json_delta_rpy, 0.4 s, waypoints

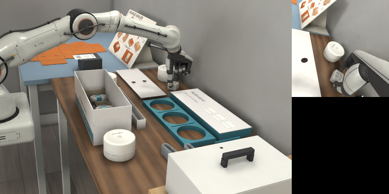R 883 200 40, 0 0 -100, 76 65 0, 23, tips 22 35 176, 22 97 178, 9 61 95, -14 57 85, -30 57 77. Base. Camera 119 -1203 655, 37 84 -41, 92 -38 5

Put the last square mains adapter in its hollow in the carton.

{"arm": {"position": {"x": -0.2, "y": 0.2, "z": 19.2}, "grip": 0.06, "thumb": {"thumb_x": 0.9, "thumb_y": 13.3, "thumb_z": -2.8}, "index": {"index_x": 1.6, "index_y": -13.8, "index_z": -3.0}, "middle": {"middle_x": 0.0, "middle_y": 1.0, "middle_z": -4.5}, "ring": {"ring_x": 0.0, "ring_y": 1.0, "ring_z": -4.0}, "little": {"little_x": -0.3, "little_y": 1.6, "little_z": -4.1}}, "base": {"forward": -0.1, "left": 0.0, "turn_left": 0.0}}
